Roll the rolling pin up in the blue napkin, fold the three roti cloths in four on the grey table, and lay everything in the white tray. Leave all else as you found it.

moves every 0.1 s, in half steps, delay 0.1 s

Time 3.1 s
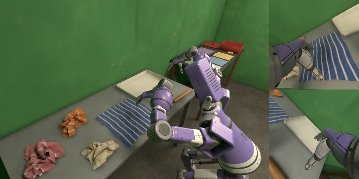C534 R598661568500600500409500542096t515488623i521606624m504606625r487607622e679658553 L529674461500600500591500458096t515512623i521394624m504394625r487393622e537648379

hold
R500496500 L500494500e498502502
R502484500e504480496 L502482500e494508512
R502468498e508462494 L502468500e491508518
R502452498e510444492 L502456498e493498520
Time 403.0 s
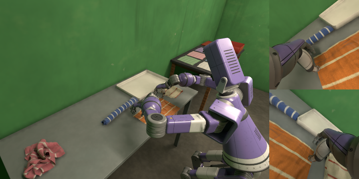C534 R564707534500600500423500564052t515513624i521580625m504580625r488580622e655668543 L517707475499600501579501439051t515486624i521420625m504420625r488419622e534643385

R510524490500506500500 L498524498
R510524492 L500524500500502500500
R508520492500504500500 L500520500
R504514494 L500514500500502500500
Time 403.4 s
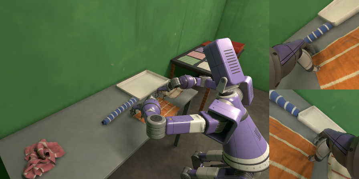C534 R566712533500600500425500566052t515513624i521580625m504580625r488580622e656671542 L517712475499600501578501438051t515486624i521420625m504420625r488419622e534646385

R502508496 L498508500
R502504498 L498504500
hold
hold
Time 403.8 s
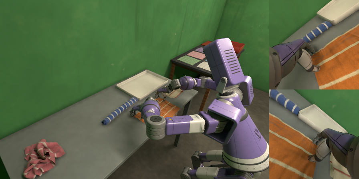C534 R567714532500600500426500567052t515513624i521580625m504580625r488580622e657672542 L517714475499600501578501437051t515486624i521420625m504420625r488419622e534647385

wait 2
R500502502 L500502500
R500504502 L500506500
R500506500 L500508500
R498506500 L500508500
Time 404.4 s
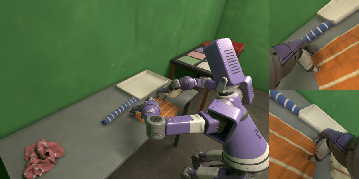C534 R567714532500600500426500567052t515513624i521580625m504580625r488580622e657672542 L517714475499600501578501437052t515487624i521420625m504420625r488419622e534647386

R496508502 L498508502
R494506506 L494506504t501500500
R492506508498500498500 L492506506
R488506512 L488506510
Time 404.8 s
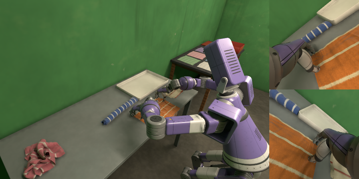C534 R566714533500600500426500567053t514512624i521580625m504579625r488580622e656672542 L517714475500600501578501437053t514488624i521420625m504420625r488419622e534647386

R485506513t501502500m500502501 L486506511
R485504515t501501500 L486506511t501498500
R485506515500498500500i500502501m500503501 L486506511
R485506515 L486506511t501497500
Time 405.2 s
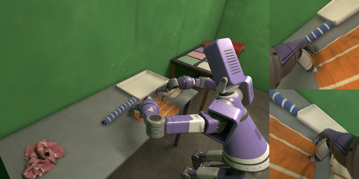C534 R564714535500600500426500567051t515513624i521579625m504579625r488580622e655672541 L514714477500600501578501437053t515488624i521420625m504420625r488419622e533647388

R485506513 L486506511m500499501
R485506513 L485506513
R485506515i500502500 L485506513t501497500
R485506515 L486508511
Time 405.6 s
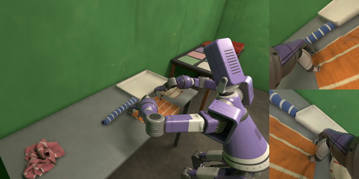C534 R561714538500600500425500566051t515513624i521579626m504580625r488580622e653672541 L511714480500600501578501437052t515487624i521420625m504421625r488419622e533647390

R485506515498498498500m501502501 L486508511
R485506513i500502500 L486508511m500498500
R483506513i500502500 L485506513
R485506513 L486506511
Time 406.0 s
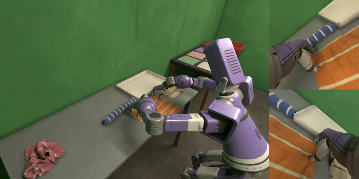C534 R558714540500600499425500566051t515513624i521580626m505580625r488580622e651672540 L508714482499600501578501437052t515487624i521420625m504420625r488419622e533648393

R487506514m500503501 L486506511
R490506512500498498500m499503501 L490508510
R492506508 L492506506
R494506506m499504501 L496506504t500498501m500498501
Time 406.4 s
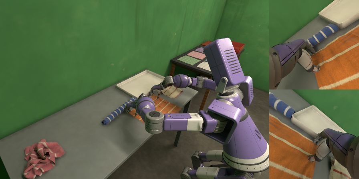C534 R555714543501600500424501565051t515513624i521581626m504579625r488580622e649671540 L506714484500600501578501437052t515487624i521420625m504420625r488419622e533648395

hold
hold
Ri500500499m500505501 L498508500t500497500m500499500
hold
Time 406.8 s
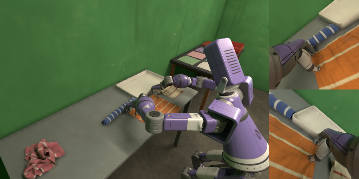C534 R555714543500600500424500565052t515513624i521581626m504579625r488580622e648671540 L506714485500600501578501437053t515487625i521420625m504419626r488419622e533648395

Ri500499500 Lm501500500
Lt501497499
Lm500501500
Rm500504501
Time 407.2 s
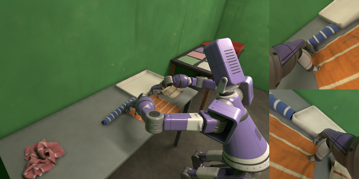C534 R555714543500600500424500565052t515513624i521580625m504580625r488580622e648671540 L506714485500600501578501437052t515486625i521420625m505419625r488419622e533648396

hold
L500506498498500498500
Lt500499500
R500504500 L498504500
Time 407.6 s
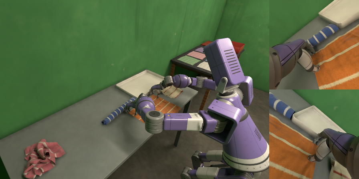C534 R555714543500600500424500565052t515513624i521580625m504581625r488580622e648671540 L506714485500600500577500437050t515485624i521420625m504419625r488419622e533648396

R502500500r500501500 L498500500500500500500t500502500
R502494500 L500494498
R502486500t500499500i500501500m500503500 L502484496t500502500i500499500
R504478498m500500499 L502478496t500502500r500499500
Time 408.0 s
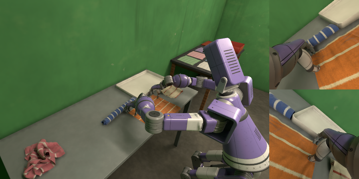C534 R555713543501600500424501565053t515513624i521580625m504584626r488581622e648671540 L506714484500600500577500437051t515486624i521420625m504419625r488419622e533648395

R506474494t500498500i500502500m500499499r500501500 L504476496500502500500
R510476492r500502500 L510478492t500502500i500498500m500498500r500498500
R514478489m500499500 L514478489i500499500m500499500r500499500
R525482479t500496500i500503500m500502500r500504500 L523480479t500504500i500496500m500496500r500496500
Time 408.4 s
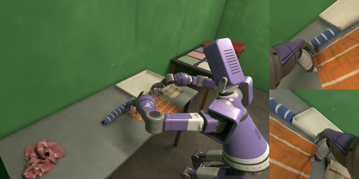C534 R557708542501600500424501565056t515512624i521582625m504583625r488582622e649669541 L507709483500600500577500436054t515488624i521418625m504419625r488418622e533646393

R535482469t500499500i500501500m500500501r500501500 L533480471t500501500i500499500m500499500r500499500
R543484464500500500500t500495500i500505500m500504500r500505500 L541482464t500506500i500495500m500495500r500495500e503486462
R548484462t500499500i500501500m500501500r500501500e534496511 L548486462t500501500i500499500m500499500r500499500
R543492464t500495500i500505500m500505499r500505500e530494509 L543492464t500505500i500495500m500495500r500495500
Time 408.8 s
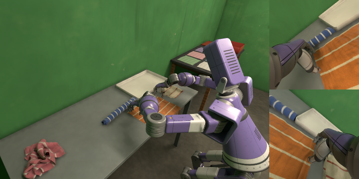C534 R564705536500600500424500565062t515509624i521585625m504585626r488586622e654669542 L514705477500600501577501436062t515491624i521415625m504415626r488414622e533644387

R539496468t500499500i500501500m500501500r499500500 L539496468t500500501i500499500m500499500r500499500
R537504469t500495500i500504500m500504500r500504500 L537502467t500505500i500495500m500495500r500495500
R533504473t500499500i500501500m500501500r500501500 L535504471t500501500i500499500m500499500r500499500
R531506475500498500500t500496500i500504500m500504500r500504500 L533508471t500504500i500496500m500496500r500496500
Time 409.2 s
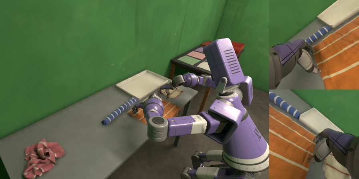C534 R572704529500600500424500565068t515505624i521588625m504589625r487589622e659669544 L523704470500600501577501436068t515495624i521411625m504411626r487411622e535643380

R531510473t500499500i500501500m500501500r500501500 L533512473t500501500i500499500m500499500r500499500
R529512475t500497500i500503500m500503500r500503500 L531514475t500503500i500497500m500497500r500497500
R525516479 L527514477
R519514485500498500500 L521514483
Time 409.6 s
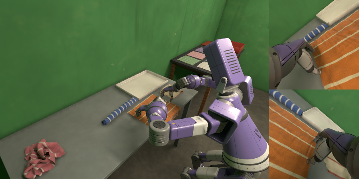C534 R579706524500600500423500564073t515503624i521591625m504591625r487592622e663670544 L529706465500600501577501436074t515497624i521409625m504409626r487408622e536645375

R512510490 L512510488
R506506494 L508506494
hold
hold
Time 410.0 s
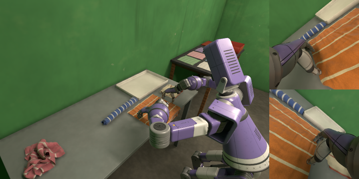C534 R581708522500600500423500564075t515502624i521592625m504592625r487593622e666672544 L532708463500600500577500436075t515498624i521408625m504408626r487407622e537646373

R500500500
Ri500499500m500499500r500499500 Li500501500r500501500
R498498504 L496498502
R492496508t500501500 L490496508t500499500m500501500
R481494515t500504500i500498500m500499500r500498500 L481494515t500496500i500502500r500502500
R473492523500502500500t500501500i500499500r500500499 L473492523500500502500t500499500i500501500r500501500
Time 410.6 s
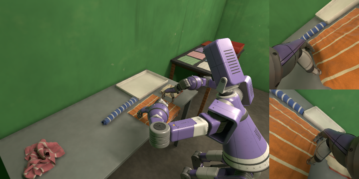C534 R580708523500600500423500564075t515502624i521591625m504592625r487592622e665671544 L531708463500600500577500436075t515498624i521409625m504408626r487408622e536646374

R467492529t500502500i500499500r500496500 L467490529t500499500r500504500
R465492531t500512500i500493500m500496500r500495500e478488501 L465490533t501489500i500507500m500504499r500505500e493490530
R463492533t500503500i500497500m500497500r500496500e478486501 L463492533500498500500t500497500i500504500m500503500r500503500e493488530
R463494531t500503500i500495500m500495500r500496500 L461494532t500496500i500505500m500505500r500504500
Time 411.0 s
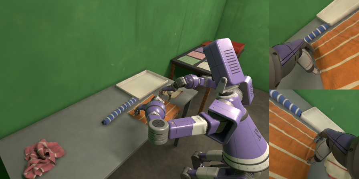C534 R574706528500600500424500564068t515506624i521589625m504590625r487588622e661670544 L525706469499600500577501436069t515494624i521411625m504410625r487412622e535645378

R465498529t500501500i500497500m500495500r500496500 L463500531t500499500i500503500m500505500r500504500
R465502529t500501500i500499500m500499500r500496500 L463502529t500497500i500504500m500505500r500504500
R465506531t500511500i500495500m500498500r500496500 L463504529t500496500i500504500m500505500r500504500
R463508533500502500500t500502500i500497500m500497500 L461508532t500495500m500501500r500504500
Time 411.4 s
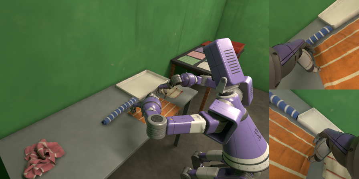C534 R567706534500600500423500564059t515510624i521584625m504585625r487583621e656669543 L517706475499600500577500437058t515490624i521417625m504416625r488417622e534644384

R465512529t500503500i500495500m500495500r500497500 L465512529t500501500i500501500m500501500r500501500
R469514525m500495500 L467514527t500499500i500501500m500501500r500502500
R477516519t500505500m500499500r500498500 L475514519t500491499i500506500m500504500e499504522
R485514513t500499500m500499500 L483516513t500497500i500502500m500503500e499500516
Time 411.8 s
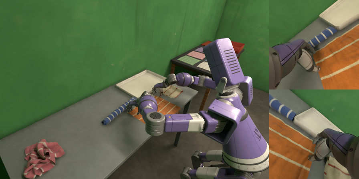C534 R559708540501600500424501565050t515515625i521579625m504581625r488580621e651669541 L509708481499600500578500437054t515487624i521419625m504418625r488419622e533645391

R490516508t500499500m500499500 L490516508t500492499i500505499m500503499
R494520504t500498500m500498500 L494518506t500503500i500499500m500501500
R496516504 L496516504
R498516502 L498516502
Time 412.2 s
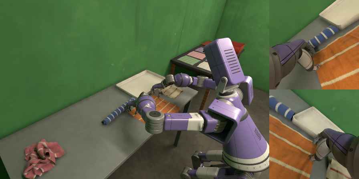C534 R557711542500600500424500565049t515515625i521579625m504579625r488579621e650670540 L507711483499600500577501437043t515480624i521424625m504422625r488421622e533646394

R500514500 L500514500
R500510500 L500510500
hold
hold
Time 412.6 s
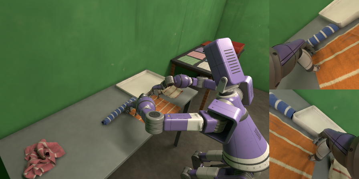C534 R557714542500600500424500565048t515515625i521579625m504579625r488579621e650672540 L506714483499600500577501437048t515484624i521422625m504421625r488421622e533647394

R500500500 L500500500
R500502500 L500502500
R500504500 L500506500
R500508500 L500508500
R500510500 L500508500
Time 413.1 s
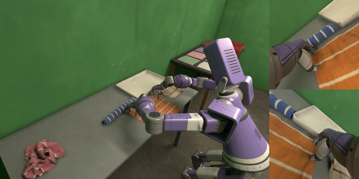C534 R556714542500600500424500565048t515515625i521578625m504578625r488579621e650672540 L506714483499600500578501437048t515484624i521422625m504422625r488421622e533648394

L500510500
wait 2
Rt500501500 Li500499500
Lt500501501
Rt500504500i500496500m500496500r500496500 L500508500498500498500t500496501i500504500m500504500r500504500
R500508500t500505500i500495500m500495500r500495500 Lt500495500i500505500m500505500r500505500
